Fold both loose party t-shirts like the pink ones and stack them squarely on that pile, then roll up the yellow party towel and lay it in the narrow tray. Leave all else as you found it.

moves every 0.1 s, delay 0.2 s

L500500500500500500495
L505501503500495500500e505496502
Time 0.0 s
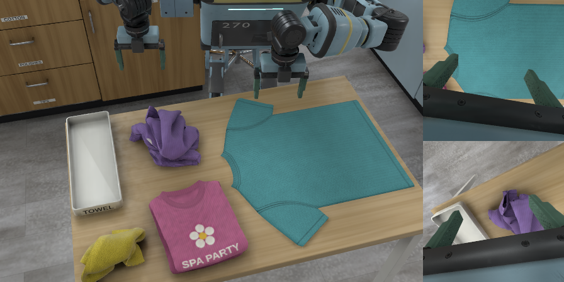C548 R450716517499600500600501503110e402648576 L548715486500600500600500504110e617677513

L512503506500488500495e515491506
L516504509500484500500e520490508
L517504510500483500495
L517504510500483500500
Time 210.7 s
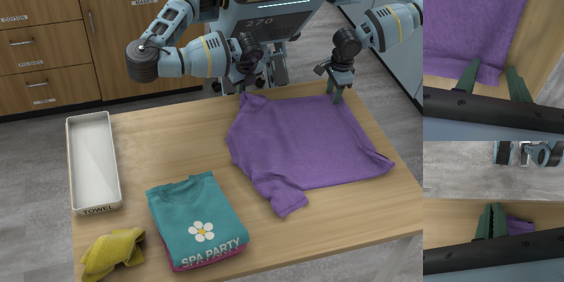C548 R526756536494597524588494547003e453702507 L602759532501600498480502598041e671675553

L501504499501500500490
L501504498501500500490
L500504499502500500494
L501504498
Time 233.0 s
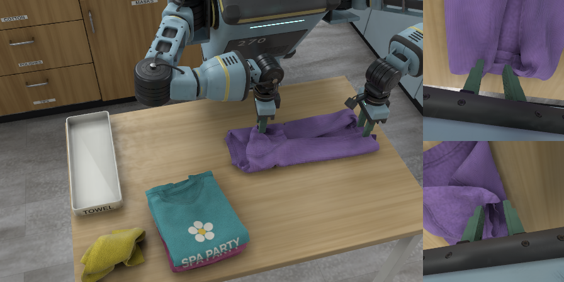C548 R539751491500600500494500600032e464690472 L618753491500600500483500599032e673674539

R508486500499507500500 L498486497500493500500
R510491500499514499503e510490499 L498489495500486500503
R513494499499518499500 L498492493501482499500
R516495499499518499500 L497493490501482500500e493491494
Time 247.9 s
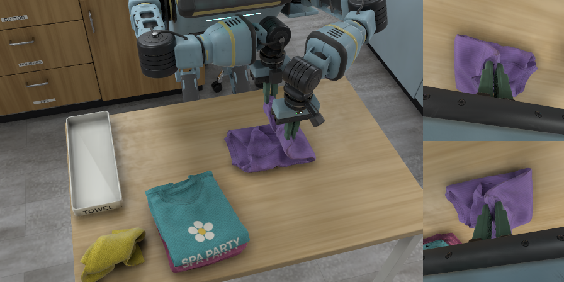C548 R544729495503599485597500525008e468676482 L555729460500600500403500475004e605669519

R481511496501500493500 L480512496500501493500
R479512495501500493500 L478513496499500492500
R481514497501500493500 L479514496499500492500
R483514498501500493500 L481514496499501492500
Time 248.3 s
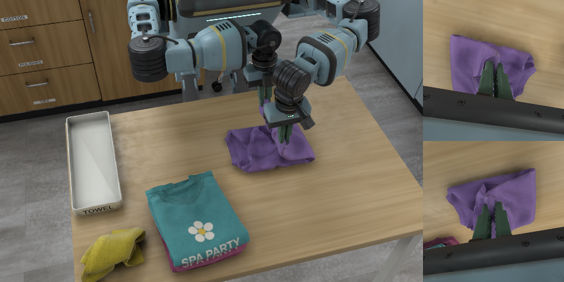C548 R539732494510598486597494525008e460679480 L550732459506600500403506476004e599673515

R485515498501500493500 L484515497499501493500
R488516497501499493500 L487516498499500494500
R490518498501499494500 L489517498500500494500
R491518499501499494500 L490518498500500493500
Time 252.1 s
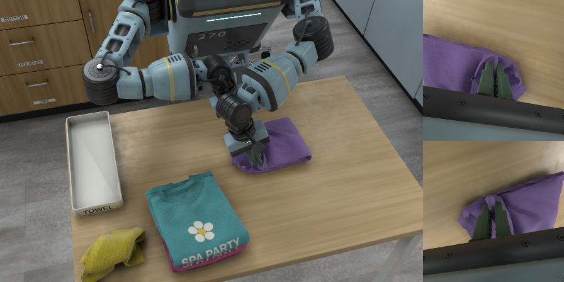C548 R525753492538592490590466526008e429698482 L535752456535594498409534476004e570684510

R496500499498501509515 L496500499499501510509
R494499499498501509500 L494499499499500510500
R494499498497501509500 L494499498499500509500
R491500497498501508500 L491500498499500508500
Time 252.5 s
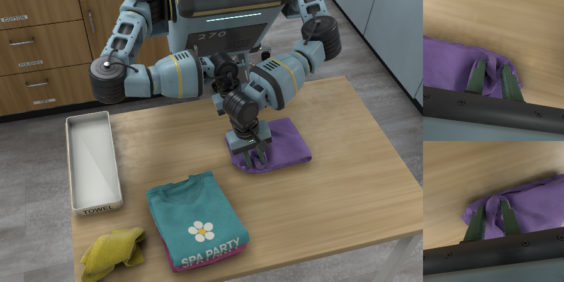C548 R524752491524596487595479525028e436694480 L534751456522598496405520476028e578683510

R487501497499500507500e501491500 L487501497499500507500
R482501496499500506500 L482501496499500506500
R480501495498501506500 L480501495499500506503
R482501496498501506500 L482501495499501506500
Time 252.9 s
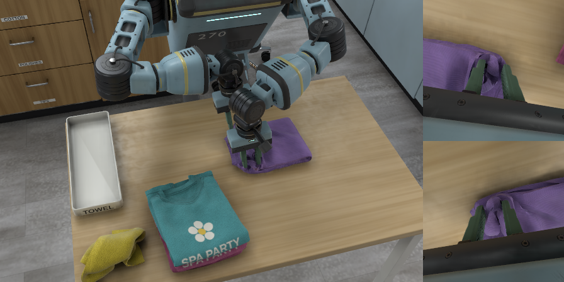C548 R519752490513598484596491525028e437691480 L529752455510599495403509476028e578685510

R486500496499500505508 L486500496499500505506
R491497498 L491497499500500503500
R495493499500500500508 L495493500501500500506
R498487499500500498500 L497488500501500498500
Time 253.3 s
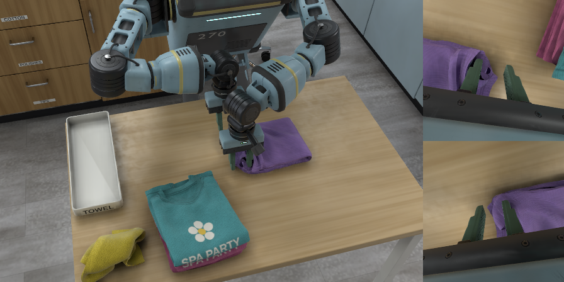C548 R513753488506598482597498524035e435690480 L522752453503600494403502476037e576686509

R499483499500500498507 L498484501501500498507
R499481500501500498500 L499483500501500498500
R500483500501500498500 L500484500501500498500
R500490500 L500491500
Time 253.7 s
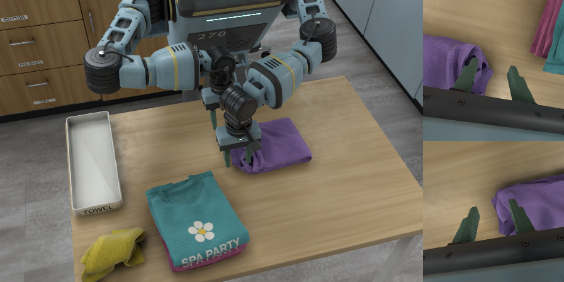C548 R511747488508598482597497524050e432688481 L521747453504600495403503476050e573684509

L500497500
L500500500
hold
hold
R505500501501500499500 L515501504501500499500
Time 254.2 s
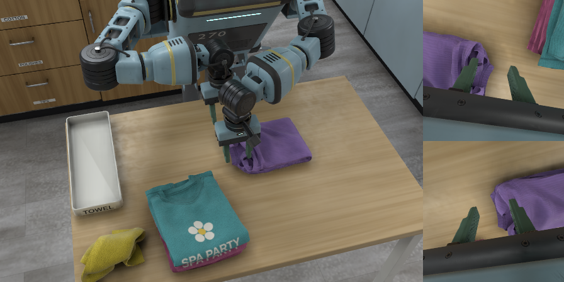C548 R511743488509598483597495524050e430686481 L520743453506600496403505476050e572682510

R511500503502500498504e507499498 L530501508502500498503
R515501504502499498500e511498498 L537502509501500498500e535493502
R514501504502499498500 L534503509501500498504
R510502503502500498500 L526503507502500498500
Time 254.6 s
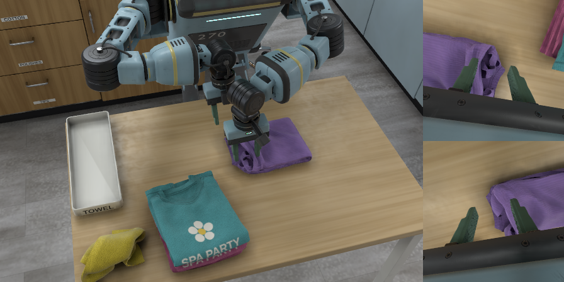C548 R514743489511598484597493524054e432686481 L529743455508600497403507476050e578681510

R506504502502500498500 L518507506502500498500
R503506501 L509511503
R501509501 L502516501
R500512500 L498519500
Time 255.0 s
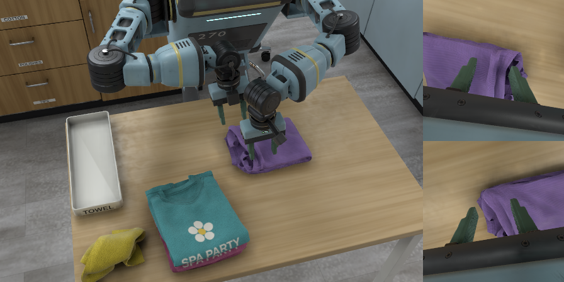C548 R518744490514598487596489525054e435687480 L539745458511599499403510476054e588680511

R500513500 L496518499
R499511500 L495512498
R499509500 L493505498
R498507499 L491502498
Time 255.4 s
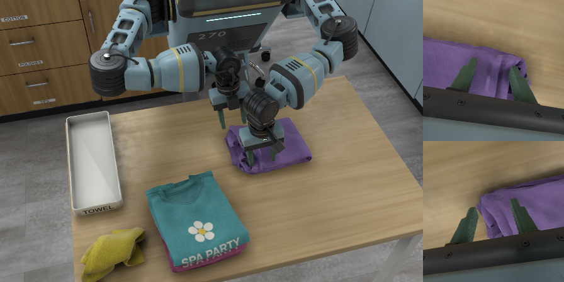C548 R518749490514598487596489525054e435690480 L538753458511599499403510476054e588684511

R498506499 L489502498
R497506499 L488501497
R497505500 L486501497
R497503500 L487501497
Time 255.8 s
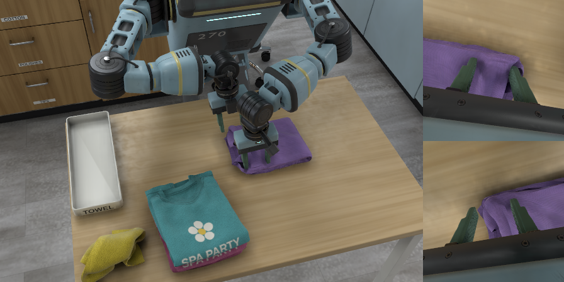C548 R517752490514598487596489525054e435692480 L534754457511599499403510476054e584685510

R497502499 L488501497
L493500498
hold
R500500500
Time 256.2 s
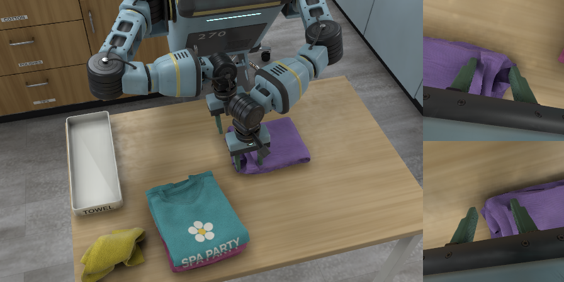C548 R516754490514598487596489525054e433693481 L528754456511599499403510476054e577687509

hold
L500500500
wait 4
R500501500 L498498499500500500507
R500503500 L495497499500500501514
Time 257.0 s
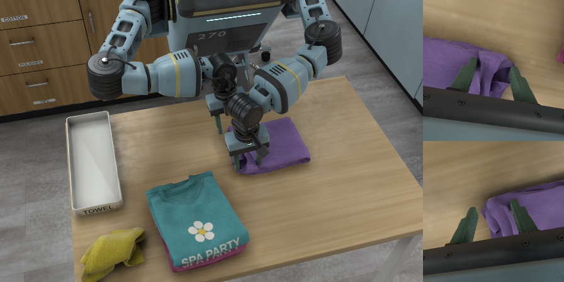C548 R516754490514598487596489525054e433693481 L529754456511599499403510476054e577687509

R500504500 L494497499
R501504500 L496498499
R501504500 L497501499
R501504500 L499504500
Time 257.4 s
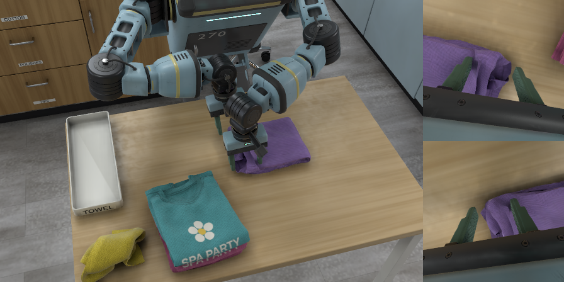C548 R516755490514598487596489525054e433693481 L527753455510600499403509476068e576687509

R501505500 L500507500
R500505500 L500509500
R500505501 L500511500
R500505501 L500510500
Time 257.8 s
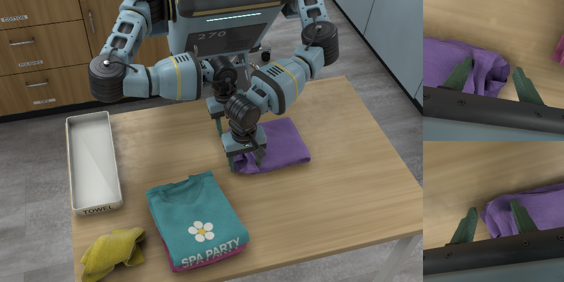C548 R516757490514598487596489525054e434695481 L526755455510600499403509476068e575687509

L500506500
hold
L501503500
L501503499500500501500
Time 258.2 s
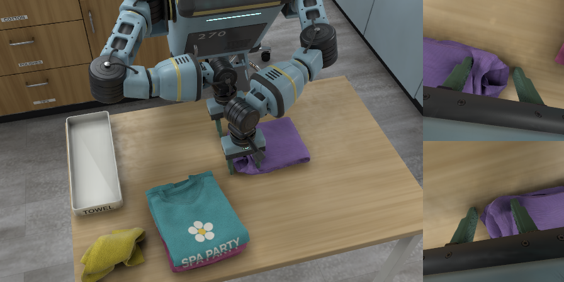C548 R516758490514598487596489525054e434696481 L526758455510599499403510476068e575689509

hold
hold
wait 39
R500502499 L501504500500500498497
R500502499500500500494 L502504500501500495491
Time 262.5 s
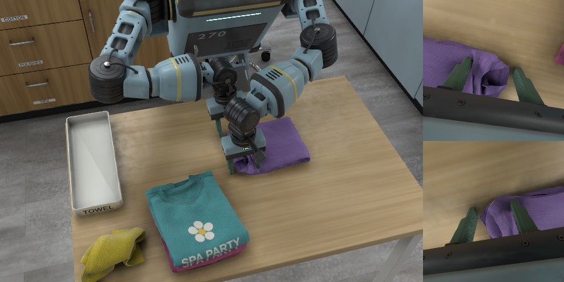C548 R516758490514598487596489525054e434696481 L526758455510600499403509476068e575689509

R500502500 L501504500501500496500
R500502500501500500492 L500504500500500499490
R501502500501500499500 L501504500500500500490
R501502500500500499490 L501504500500500500492
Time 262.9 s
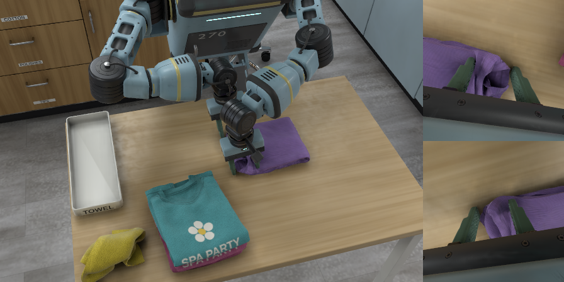C548 R517758490515598487596489525043e434696481 L527758456516599500404515476050e572689509

R501503500500500499490 L501504500
R501503500501500499496 L502505500500500499490
R502503500 L502505500500501499492
R502503499501500500492 L502505500500501500490
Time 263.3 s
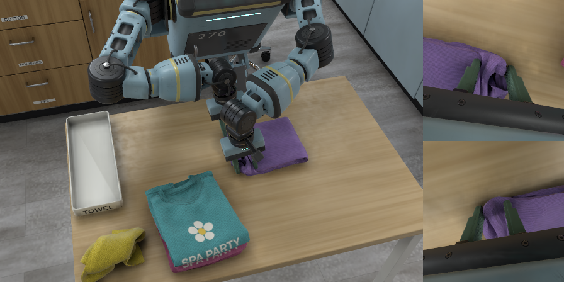C548 R517758490517598487596487525030e433696481 L528758456517599500404516476040e572689509

R502503500500500499500 L503506500
R502504500500500499493 L503506500501500500490
R503504500e502499499 L504506501
R503504500501500499492 L503507501500500500490
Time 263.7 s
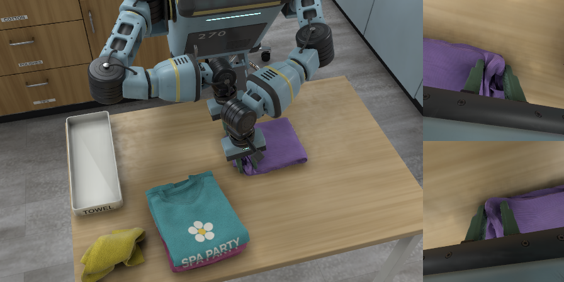C548 R518758490519597488596485525018e433697481 L529758456519598501405518476023e572689509

R503504500 L504507501500500500490
R503504499501500499495 L505507501501500499492
R504504499 L506507501
R504505500501500499500 L506508501501500499494
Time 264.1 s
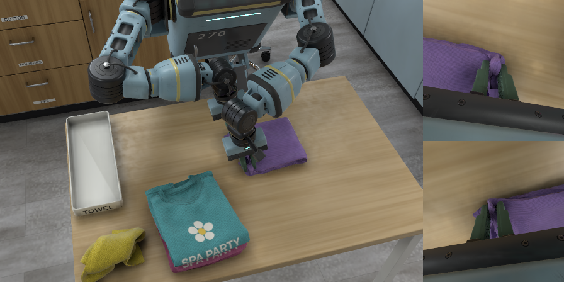C548 R519758491521597489595483525008e433697481 L530757456520598501405519476011e573689509

R504504500 L507508501500500499494
R504504500 L507508501500500499495
L506508500501500500495
L504508500501500500495
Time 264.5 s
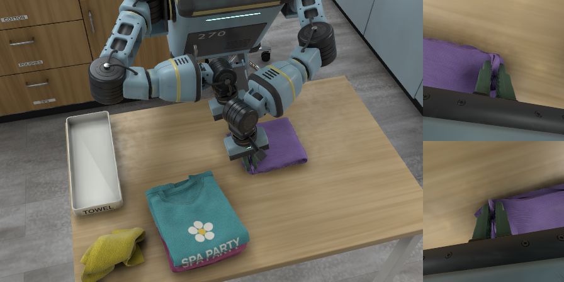C548 R520758491522597489595482525008e434697481 L531757457521598501405520477010e574688509

hold
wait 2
R502499500 L504502500
R503494500 L505497501500500501500
R504489500500500501500 L506491501500499502500
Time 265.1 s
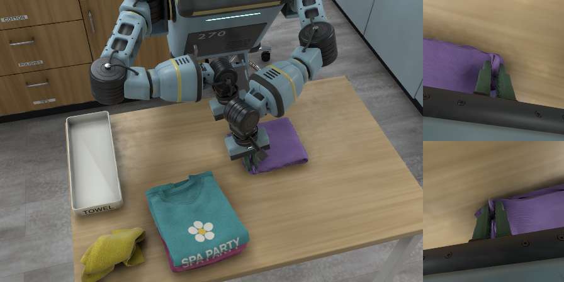C548 R521758491521597489595482525008e434697481 L532757457520598501405520477010e574688509

R504485501499500502500 L506486500500500502500
R504483501499500502500 L504484500499500502500
R503484501500500502500 L503483501499500503500
R503486500500500502500 L502484501
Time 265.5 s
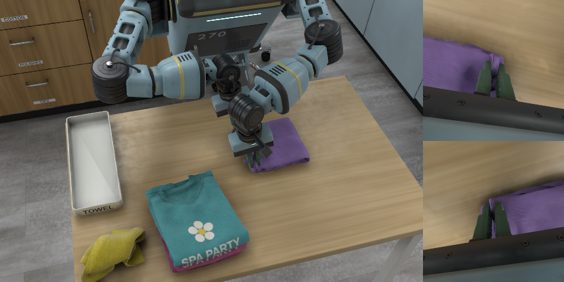C548 R522754491520597489595483525007e436694480 L534753457518598501405518476009e578686509

R502488500 L502487500500500502500
R501493500500500501500e504491500 L501493500
R500498500 L501497500
hold
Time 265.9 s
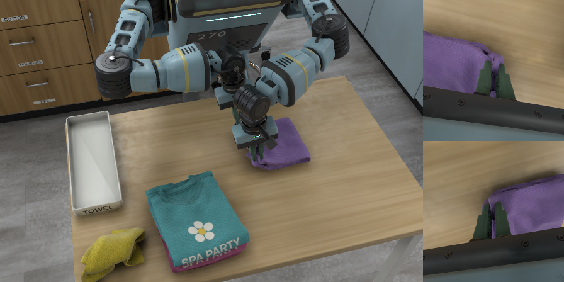C548 R523747491518598488596486525007e439691480 L535747457515599500404514476009e582682510

hold
hold
hold
R503493501 L503495501500500501500
R506487501500501500500 L506488501
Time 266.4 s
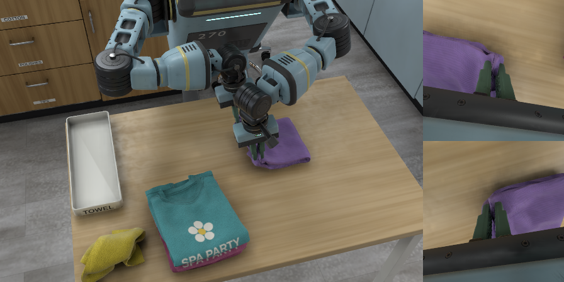C548 R523747491517598488596486525007e439689480 L535746457514599500404514476009e582681510

R510482502500501501500 L510482502500500502500
R511479503499500502500 L511480503499500502500
R512477503498499503500 L513477503499499503500
R513476503498499503500 L513475502499499503500
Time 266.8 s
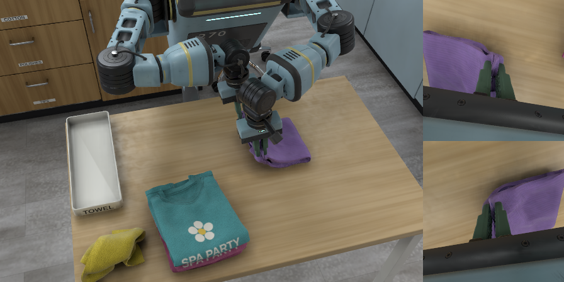C548 R526741492516598488596487524007e444685479 L538741458512599500404512476009e588678512

R513476502498500503500 L513476502498499503500
R513477502498500504500 L512477502498499503500
R513478502499498504500 L513478502498499504500
R513478501499497504500e519482505 L515478501498498504500e518487509
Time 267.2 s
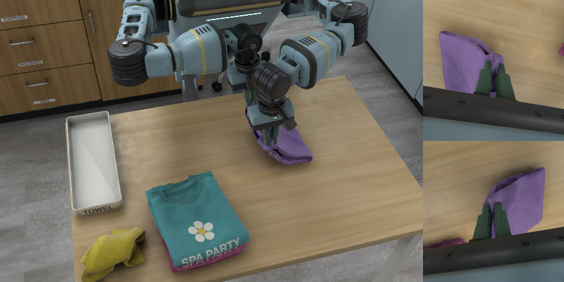C548 R531731493512598486596491525007e450680480 L543731459508600497403508475009e594674514

R514478499498496504500 L517478500498496504500
R514478498498495504500 L518478500498494504500
R513479497498494505500 L518478499498493504500
R511480496498493505500 L517480498498493504500
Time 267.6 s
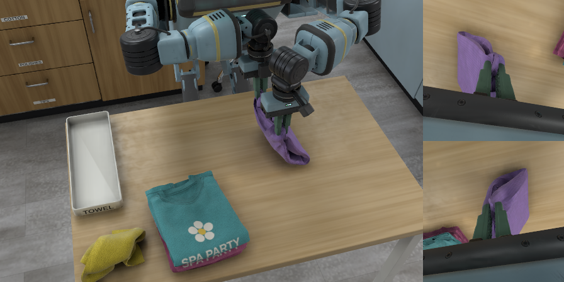C548 R537722494507598484596498529007e459672481 L549722460503600495404501471009e602668518

R508482494498492505500 L514482497498493505500
R505485493498493504500 L511485496498493505500
R502491495498496503500 L506491497
L502497498499498501500
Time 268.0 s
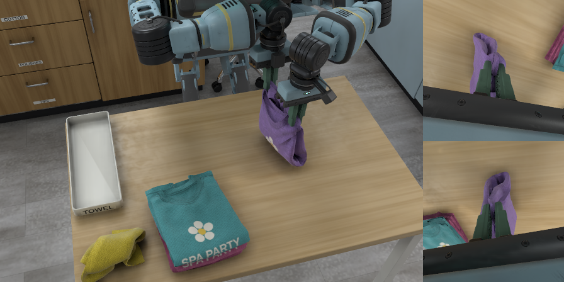C548 R542713492501598482592506539007e467667484 L557713459497600491408494462009e608666522

hold
hold
hold
hold
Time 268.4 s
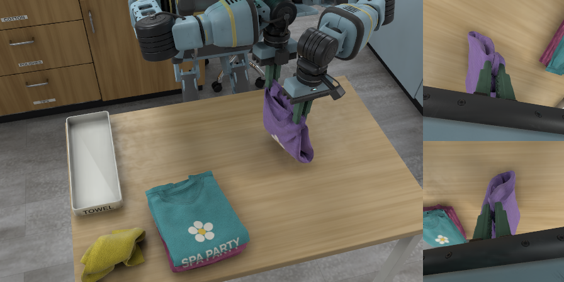C548 R542710491499598480590509542007e468666485 L558710458495599490410491458009e610665522

hold
hold
hold
hold
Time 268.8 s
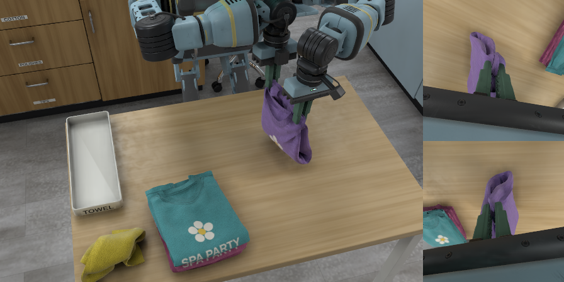C548 R542710491500598480590509542007e468666485 L558710458495599490410491458009e610665522

hold
hold
hold
hold
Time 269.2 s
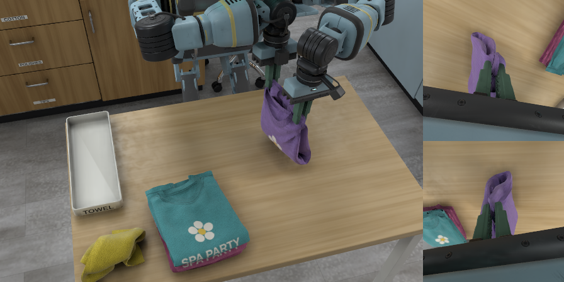C548 R542710491500598480590509542007e468666485 L558710458495599490410491458009e610665522

hold
hold
hold
hold
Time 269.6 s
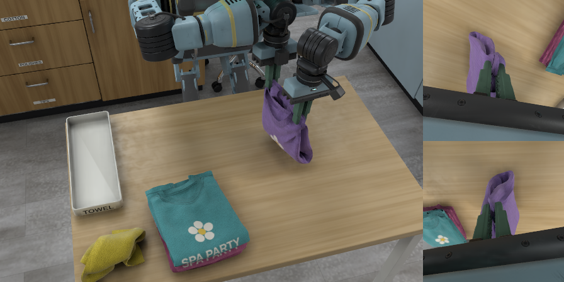C548 R542710491500598480590509542007e468666485 L558711458495599490410491458009e610665522

hold
hold
hold
hold
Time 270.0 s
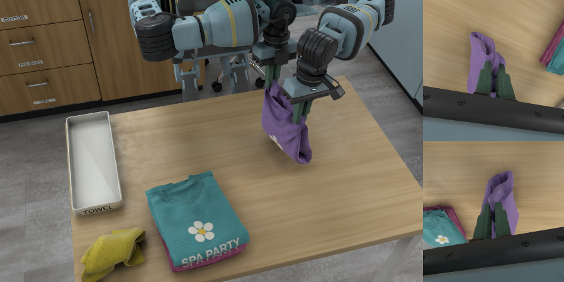C548 R542710491500598480590509542007e468666485 L558711458495599490410491458009e610665522

hold
hold
hold
hold
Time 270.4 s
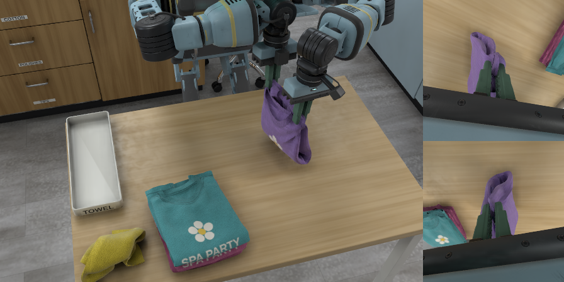C548 R542710491500598480590509542007e468666485 L558711458495599490410491458009e610665522

hold
R499495495499496502500 L502495498499496502500
R498490490498492504500 L505490495499492504500
R497488488497490505500 L508487493498490506500
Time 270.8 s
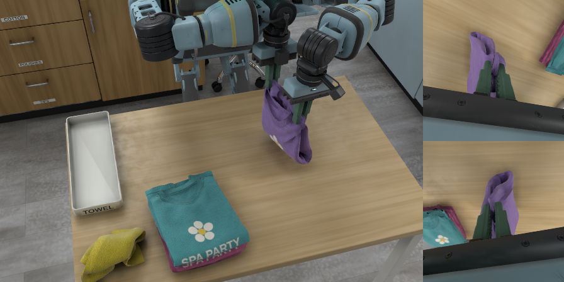C548 R542710490499598480590509542007e468666485 L558710458495599490410491458009e610665522

R497488486497489505500 L508488492498489506500
R497489484497488505500 L509489492498488506500
R496490482496487505500 L509490492498487506500
R495490480496486506500 L509490492497486506500
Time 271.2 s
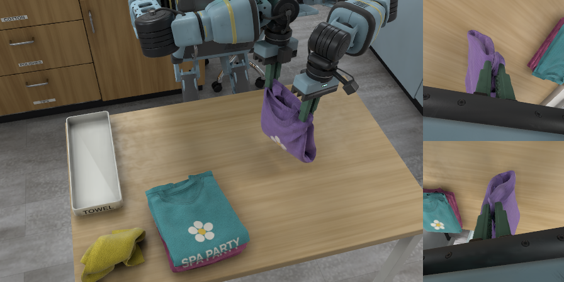C548 R541705485496597476581517555007e468663486 L561705455489598486418483445009e612664524

R496491479496485505500e496493502 L509491492497485506500
R497492478495485505500 L509492492497485506500
R496492477494484505500 L509492491496485506500
R497493477495484504500 L509493491495485506500
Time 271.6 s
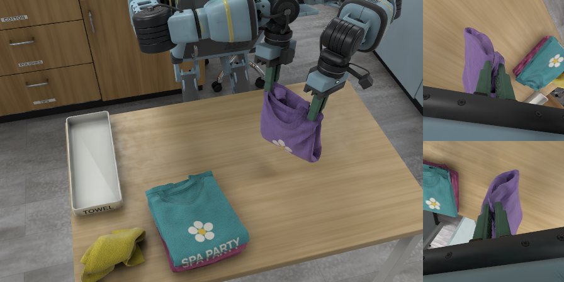C548 R539701476494595469566527570007e467661486 L566701451484596479434473430009e615664526

R498495476495485504500 L508495492495485505500
R498496476494486504500 L507496492495485504500
R499497476494486504500 L506497491495485504500
R499498475494486503500 L506498490494486503500e505495506
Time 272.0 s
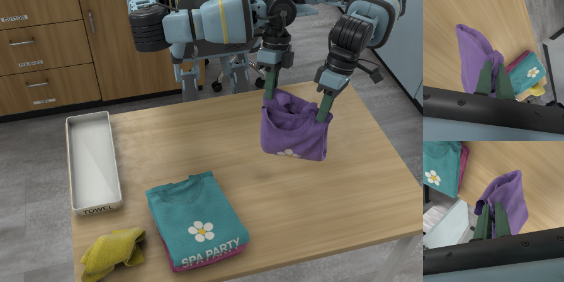C548 R538699466496592461546536581007e465660486 L569699448482593468453464419009e619664529

R500499473494486503500 L507498490493486503500
R500499471493486504500 L506498489493485503500
R501499470493486504500e494501499 L505499488493485502500
R501498468492486503500e494501499 L505499486492484502500
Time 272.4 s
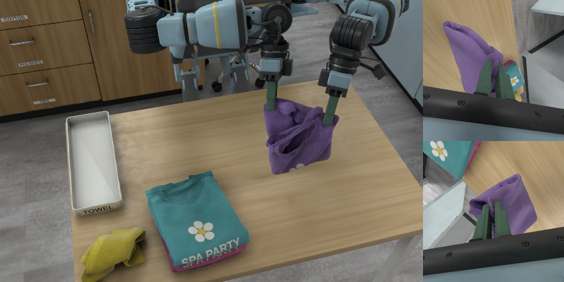C548 R538698454500588452527546585007e462661485 L572698443486589456473454415009e621662531

R502498467492486503500e495504498 L504499486492484501500
R502499466492486503500e494504498 L503499486492484501500
R503499466491486503500 L503498485492484500500
R503499467491486502500 L503500485492485500500
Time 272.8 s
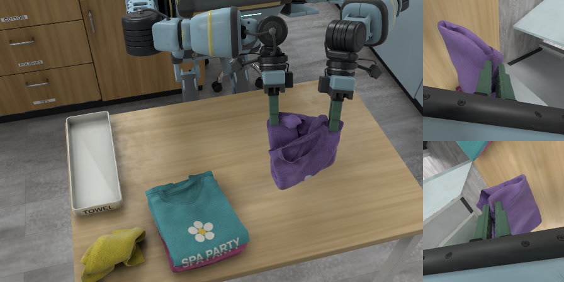C548 R538697440507582444506556583007e460662485 L574697438496583444494444417008e621661531

R504499468492487502500 L502499485492485500500
R504499468492489501500 L502499486492486499500
R504499470492489501500 L501499486493487499500
R504500473493490500500 L500500487494488499500
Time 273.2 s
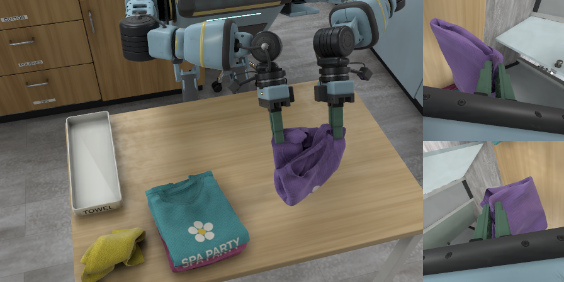C548 R540697426516575436488566574007e458665483 L575697431510575435512434425008e616660529

R504500476494491500500 L500500488494489498500
R503499479495493500500 L500500490495490498500
R503499484495494500500e501502499 L500499492496492499500
R502500491 L500500496
